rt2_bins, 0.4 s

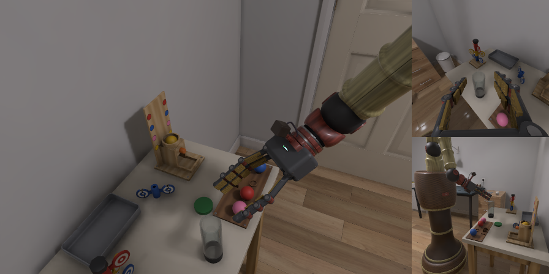R 548 162 189, 24 81 -54, 96 -28 0, 72. Camera 287 390 667, 63 -42 -66, -60 -80 -7

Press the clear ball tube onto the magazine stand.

0 127 131 124 128 129 130 116
